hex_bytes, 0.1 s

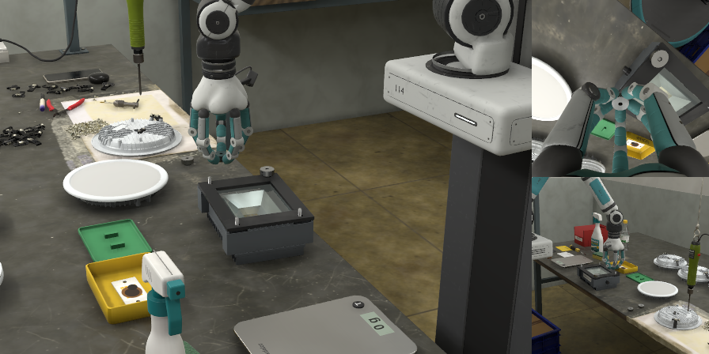R -82 594 1503, 0 100 1, 2 1 -100, 20, tips 0 -18 146, 17 -6 146, 11 15 146, -11 15 146, -17 -6 146. Camera 716, 0 39 92, 100 0 0

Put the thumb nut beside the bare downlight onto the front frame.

7DC9237EB7EC7FE579F67800800800800800800800800800800800800800800800
